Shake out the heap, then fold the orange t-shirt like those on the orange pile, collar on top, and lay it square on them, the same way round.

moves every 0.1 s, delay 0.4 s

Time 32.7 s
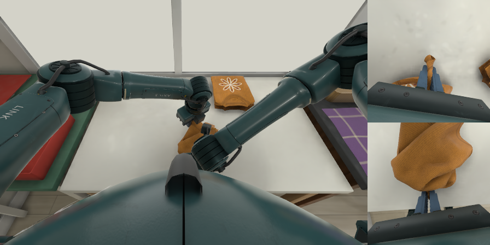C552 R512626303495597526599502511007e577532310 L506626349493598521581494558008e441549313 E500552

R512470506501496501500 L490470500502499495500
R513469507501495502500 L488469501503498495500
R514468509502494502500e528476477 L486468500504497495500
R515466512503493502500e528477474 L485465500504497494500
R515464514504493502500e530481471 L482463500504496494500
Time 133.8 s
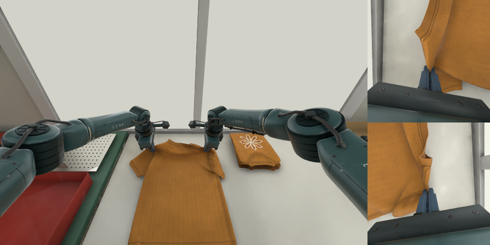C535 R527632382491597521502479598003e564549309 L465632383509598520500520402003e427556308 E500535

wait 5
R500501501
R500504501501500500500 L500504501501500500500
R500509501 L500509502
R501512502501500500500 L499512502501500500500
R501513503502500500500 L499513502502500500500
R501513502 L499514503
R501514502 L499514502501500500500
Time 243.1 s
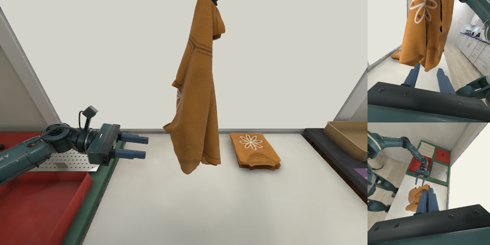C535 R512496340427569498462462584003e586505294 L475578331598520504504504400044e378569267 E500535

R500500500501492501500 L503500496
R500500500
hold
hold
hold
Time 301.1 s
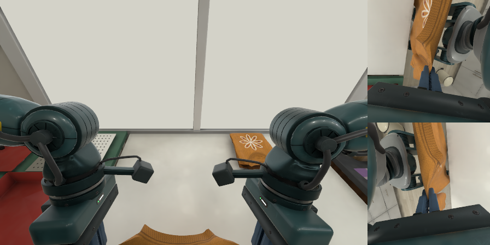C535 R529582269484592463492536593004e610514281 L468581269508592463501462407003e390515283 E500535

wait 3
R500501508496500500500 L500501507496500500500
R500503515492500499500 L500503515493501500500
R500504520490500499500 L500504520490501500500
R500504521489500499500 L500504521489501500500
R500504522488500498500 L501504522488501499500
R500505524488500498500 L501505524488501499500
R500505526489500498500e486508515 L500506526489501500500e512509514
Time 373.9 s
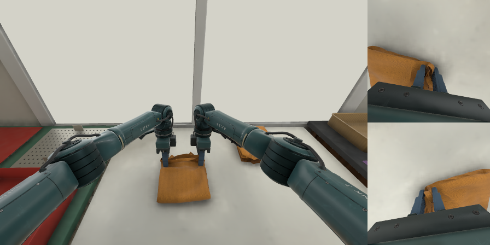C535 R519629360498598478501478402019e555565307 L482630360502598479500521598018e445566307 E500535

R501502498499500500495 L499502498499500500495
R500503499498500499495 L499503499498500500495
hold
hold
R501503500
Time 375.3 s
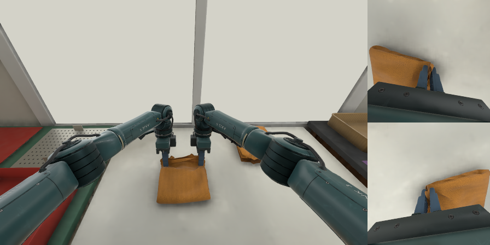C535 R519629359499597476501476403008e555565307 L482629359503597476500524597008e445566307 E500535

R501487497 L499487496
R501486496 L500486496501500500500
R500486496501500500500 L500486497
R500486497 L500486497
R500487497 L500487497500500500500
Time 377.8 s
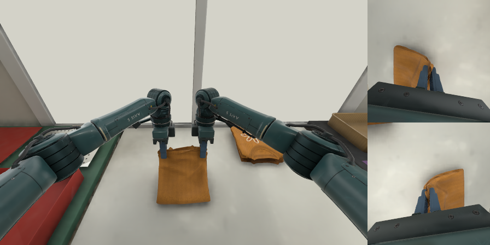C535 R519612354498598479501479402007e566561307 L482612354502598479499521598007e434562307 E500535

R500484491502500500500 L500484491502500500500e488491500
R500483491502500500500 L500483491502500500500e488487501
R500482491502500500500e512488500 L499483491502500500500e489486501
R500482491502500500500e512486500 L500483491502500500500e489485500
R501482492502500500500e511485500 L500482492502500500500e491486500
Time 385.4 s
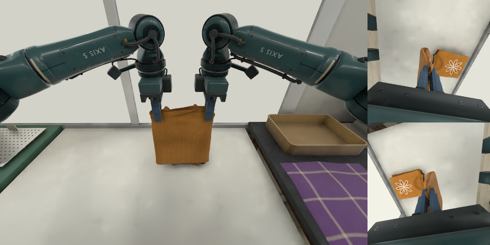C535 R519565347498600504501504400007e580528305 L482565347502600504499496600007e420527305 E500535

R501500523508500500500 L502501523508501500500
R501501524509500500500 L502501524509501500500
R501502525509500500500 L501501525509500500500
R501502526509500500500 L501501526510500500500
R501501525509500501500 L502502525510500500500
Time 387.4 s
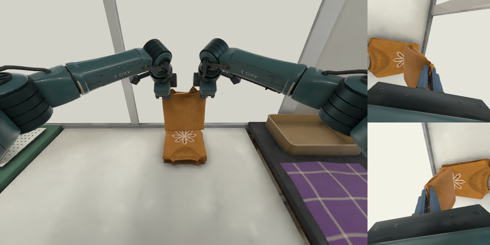C535 R521570395498580561499560420007e573534308 L484570396502580561500439580007e430533309 E500535

R499506511505500500500 L500506512505500499500
R500506508504500500500 L500506509504500499500
R500507507503500500500 L500506507503500500500
R500506507 L501506506502500500500
R500507506502500500500 L500506506502500500500
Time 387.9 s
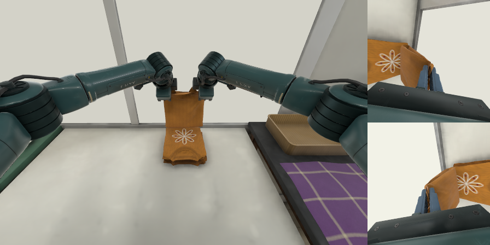C535 R521574404499572570499570428007e570538309 L484574404502572570500430572007e433537310 E500535

R500507505 L500507505502500500500
R500507504502500500500 L500506505502500500500
R500505504 L500505504502500500500
R500504503502500500500 L500505503
R500502502 L500503502
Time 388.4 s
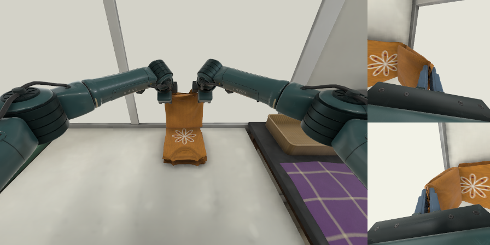C535 R521578408499569573499573431007e568540309 L484577408502568573500427568007e435539310 E500535

hold
hold
hold
hold
hold
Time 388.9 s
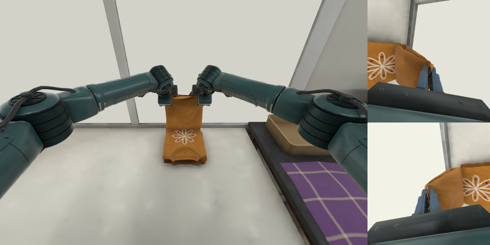C535 R521580409499567574499574433007e567542309 L484580409502567574500426567007e436541310 E500535

R500499501 L500499501
hold
L500499500
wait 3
R499502499 L500503499
R499505498 L499505498
R500508498 L499507498
R500508498 L499508498
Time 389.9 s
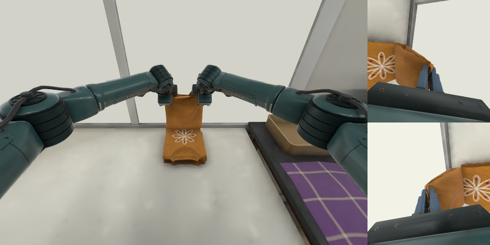C535 R521580409499567574499574433007e567542309 L484580410502567574500426567007e436540310 E500535

R499509497 L500509497
R499508496 L499509497
R500508495 L499508496
R501508494 L500508494
R500509493 L500508493
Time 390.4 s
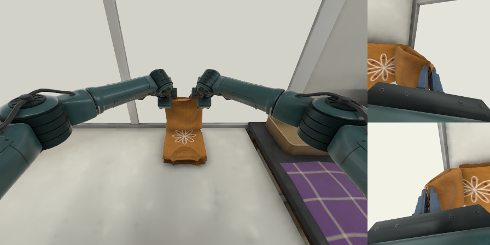C535 R520584408499567574499574433007e568543309 L484583408502567574500426567007e434542310 E500535

R500508492 L500508492e493498499
R500508491499500501500e508499499 L500509490e493500498
R500508489 L500508489e492501499
R500508488 L500509489e491502498
R500510488 L499508488
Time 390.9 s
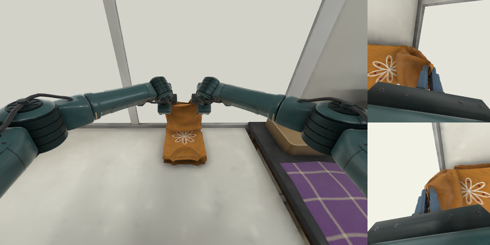C535 R520588405499567574499574433007e571545308 L483588405502567574500426567007e431543310 E500535

R500509488 L500509488499499500500
R500508487 L500508488
R501509488499500500500 L500510487
R500510488 L500510487
R500510488 L499510488
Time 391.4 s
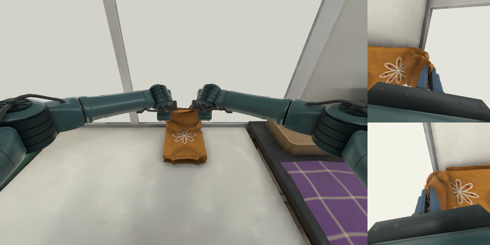C535 R520592398499567574499574433007e576546307 L483592399502567574499426567007e427543309 E500535

R500510488 L500510488499500500500
R500510488499500500500e505502498 L501510488
R500511489e503500499 L500511489499500500500
R500511488499500500500 L499511489499500500500
R500512488 L500513488
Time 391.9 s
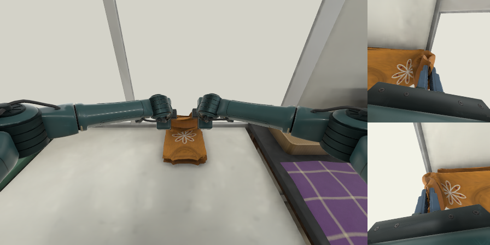C535 R520597392499568573499573432007e580548306 L483597392502568573499427568007e423546308 E500535

R500512488499500500500 L500512488499500500500
R500512488498500500500 L500512488498500500500e495512497
R500511489498500500500 L500511489e496516497
R500512490 L500511490499500500500
R500512490499500500500 L500511490498500500500
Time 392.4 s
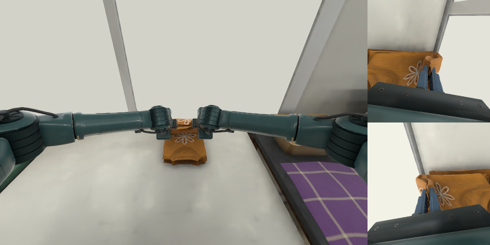C535 R520604385499570572499572430007e582551305 L483604385502569572499428569007e420549307 E500535

R500510491498500500500e502510498 L500510492
R500509493e501512498 L500511492499500500500
R500510494499500500500e502512497 L500510493499500500500
R500509495499500500500 L500509495499500500500
R500509495499500500500 L500509495499500500500e500511498
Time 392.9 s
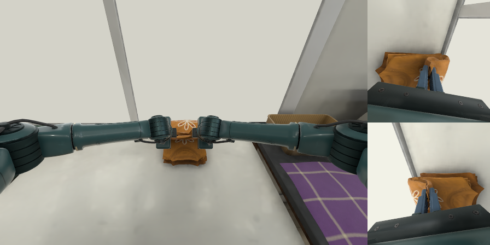C535 R520611379499572569499569428007e584554304 L483610380502572570499430572007e418554306 E500535

R500508495499500500500 L500509495498500500500e499513497
R500508495499500500500 L500508496e498509497
R501508496499500500500 L500507496e499506498
R501507497 L500506496499500500500e498504498
R500504498499500500500
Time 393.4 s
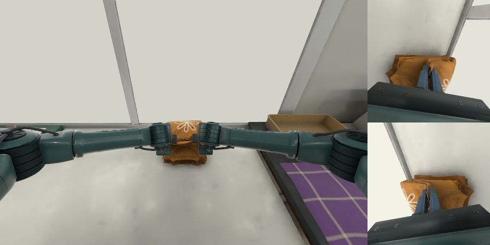C535 R520616376499573568499568427007e584558303 L483616376502574568500432574007e418559304 E500535

hold
L500504499
hold
hold
hold
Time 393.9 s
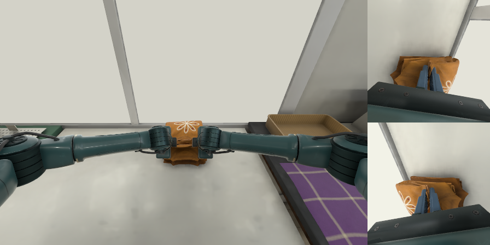C535 R520618375498574567499567426007e585559303 L483617376502574568499432574007e417561304 E500535

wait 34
R500500499 L500502498
R500499498 L500501497
R500499497 L500500496
R500498497 L500499496
R500498497 L499500497
R500499497 L500500497
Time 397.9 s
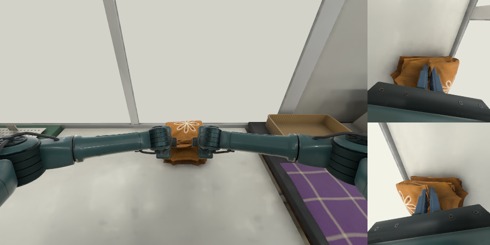C535 R520617375499574567499567426007e585559303 L483617375502574568500432574007e417561304 E500535

R500500497 L500500496
R500500497e502505498 L500500496
R500500496e502509497 L500501496
R500500497e502508497 L500501497
hold
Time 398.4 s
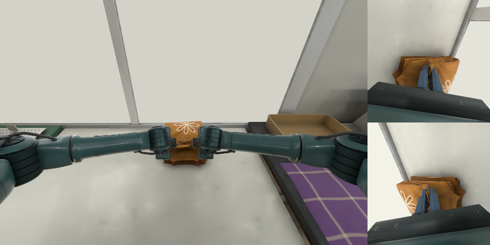C535 R520617373499574567499567426007e586559302 L483617373502574567500433574007e416560304 E500535

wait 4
L500500500
R500499501500500500509 L500499501500500500509
R500498503 L500498502
R500498503500500500514 L500498504500500500510
R500498503 L500498504
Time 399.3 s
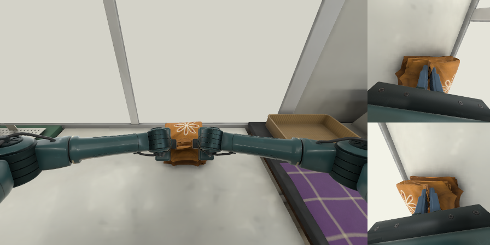C535 R520617372499574567499567426007e586562301 L483617372502574567500433574007e416560303 E500535

R500498503500500500504 L500497503500500500504
R500497502 L500497502
R499497501 L500497501
R500497500 L500497500
R500497498 L500497498
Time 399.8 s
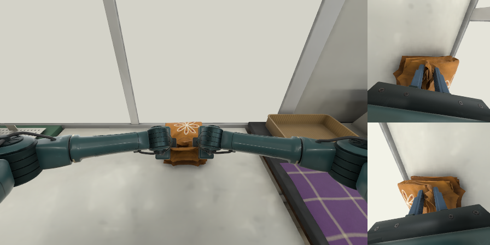C535 R520616373499575567499567425028e586561302 L483616373502574567500433574028e416560304 E500535

R500496496 L500496497
R500495495 L500495495
R501495494 L500495493
R500495492 L500495492499500500500
R500495492499500500500 L500494492
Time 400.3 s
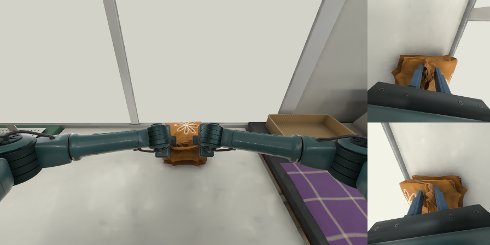C535 R520614373499575567499567425028e586560302 L483614373502574567500433574028e416559304 E500535

R500495492 L500494492
R500496491 L500496492
R500496491499500500500 L500496492499500500500
R500496492 L500496491
R500496491499500500500 L500497490499500500500
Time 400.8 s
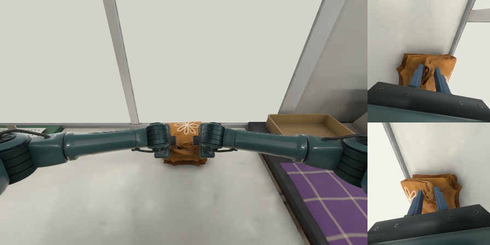C535 R520611369499575566499566425028e588559301 L483611369502575566500434575028e414558303 E500535

R501497490 L500497489499500500500e496505497
R500497489499500500500 L500497489498500500500e497507497
R500497489498500499500 L500497489
R500497489 L500497490499500500500
R500497490499500500500e503506497 L500498491499500500500
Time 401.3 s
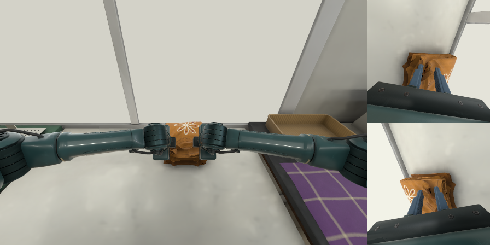C535 R520609364498576565499565424028e590559300 L483609364502576565500435576028e412558302 E500535

R500498493e502508497 L500499492
R500500496499500500500e501505498 L500499496
R500500499 L500500499499500500500
hold
hold
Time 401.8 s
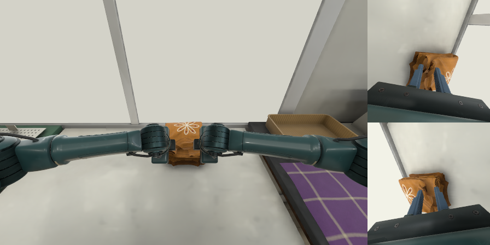C535 R520607358499577563499563423028e592560299 L483607359502577564500436577028e410559301 E500535

R503497499499499500500 L498496499499501500500
R505493498497498500497 L495493498497502500497
R507490498496498500500 L493490498496502500500
R508489498495497500500 L492489498495503500500
R509488497495497500500 L491488497495503500500
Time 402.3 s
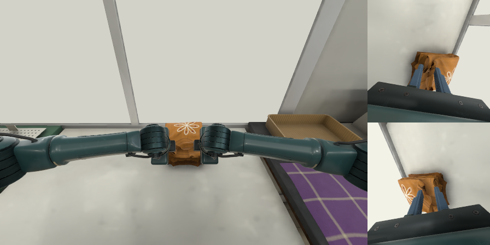C535 R520607358499578563499563422028e592561299 L483607358502578563500437578028e410559301 E500535

R509488497495497500500 L491488497495503500500
R510487497494497500500 L490487497494503500500
R510487497494497500497 L490487496494503500497
R510488497495497500500 L490487497495503500500
R510487497495496500500 L490487497495504500495
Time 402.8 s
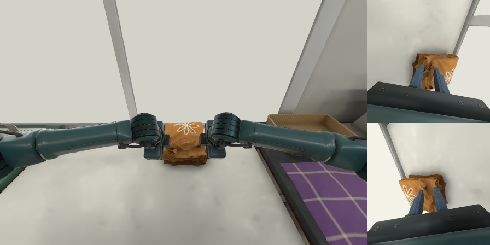C535 R524602356496583556503556417025e597556297 L479602357505583556504444583025e405554300 E500535

R509488497495497500500 L491488497495503500500
R508489498495497500500 L492490497495503500500
R507490498496497500500 L493491498495503500500
R506492498497498500497 L494492499496502500500
R504496499498499500500 L497495499
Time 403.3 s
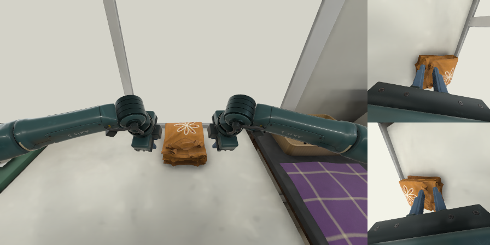C535 R530595355492588546508547412022e601552295 L473594355508588547509453588020e400550298 E500535

hold
hold
hold
hold
hold
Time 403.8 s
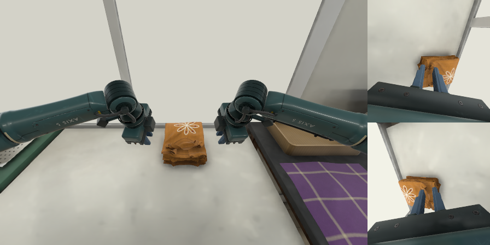C535 R533591354490591541512542410019e603550294 L471590354510591541512458590020e399548297 E500535

hold
R497501504499501500497 L503501504499499500497
R493502509498502500500 L506503509498499500493
R491503512497502500497 L508503513497498500500
R490503513496502500493 L509503514497498499496
R490503515496502501500 L511503515496498499500
R489503516496502501500 L511504515496497500500
R489504516496503500500 L512503516497497500500
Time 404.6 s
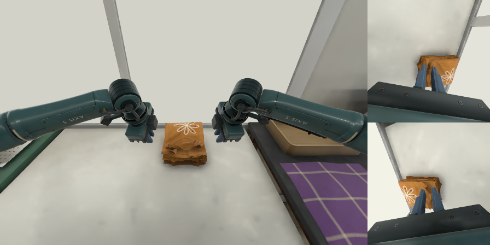C535 R530592357491592538510539408014e599550297 L473591357509592538511461591013e403548299 E500535

R489504517497503499491 L511503516497498500491
R489504516497502500500 L510504516496498500500
R490504515497502500500 L510504516497498500500
R491505515498502500500 L509504515498498500500
R492505514498502500500 L507505513498498500500
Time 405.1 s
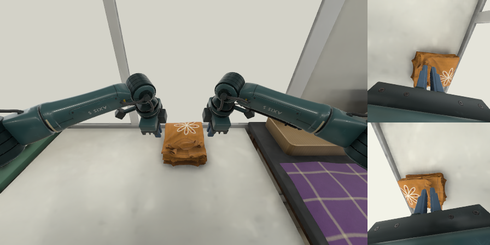C535 R524594366492595531505532405000e588550303 L479593366508594532506468594000e414549305 E500535

R494506512 L506506512498498500500
R495506511499501500500 L505507512
R496508511499501500500 L505507511499499501500
R496508511499501500500 L504508511
R497509511499501499500 L504509511499499500500
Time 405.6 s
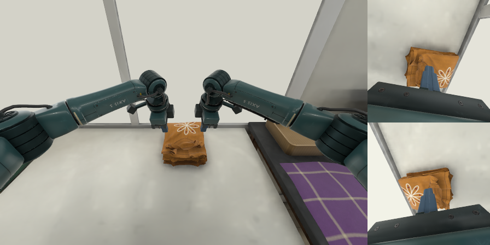C535 R520596373493596527502527404000e578550307 L483596373507596527503473596000e424549308 E500535

R496509510499501499500 L503509510
R496509509499501500500 L503509509499499500500
R497509509 L503509509
R498508508500501500500 L503508508500499500500
R498506507 L502506507
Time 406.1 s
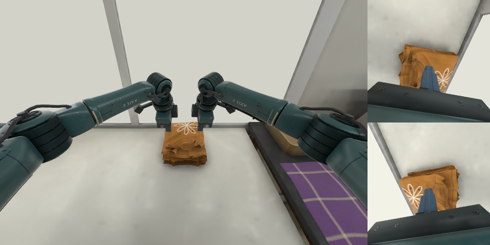C535 R518601379495597525501525403000e569551308 L486601379506597525501475597000e433550309 E500535

R499503504
hold
L500500500
hold
hold
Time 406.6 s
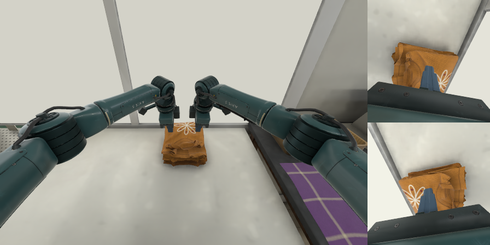C535 R516605383495597524499524403000e564552309 L487604383505597524500476597000e438551310 E500535

hold
R499503500 L501503500
R499507500 L501507499
R498511500499500500500 L501511499499500500500
R498512500 L501512499
R498513499 L502512499
R499513499 L501512499
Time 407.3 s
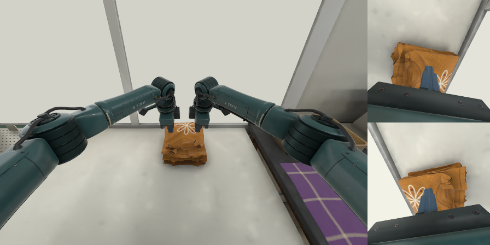C535 R516606383495597524499524403000e563553309 L487606383505597525500475597000e438552310 E500535

R498512499 L502512498
R498510499499500500500 L502511498499500500500
R499508498 L501508498
R499505498 L500506497
R500503496499500500500 L500503495499500500500
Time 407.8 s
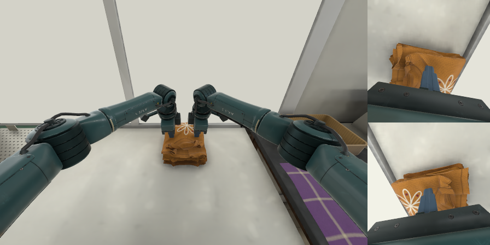C535 R515613382495597524499524403000e562556308 L488612382505597524500476597000e440555309 E500535

R500501493498500500500 L500501493498500500500
R500500491498500500500 L500500491498500500500
R500500490497500500500 L499500490497500500500
R500500490497500500500 L500500490497500500500
R500499491498500500500 L500499491498500500500
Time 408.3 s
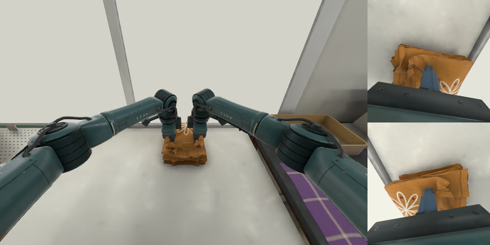C535 R515615380495598521499521402000e562557308 L488615380505598521500479598000e439556309 E500535

R500498492498500500500 L500498492498500500500
R500498492498500500500 L500497492498500500500
R500498492497500500500 L500498492497500500500
R500498491497500500500 L500498492497500500500
R500499492497500500500 L500499492497500500500
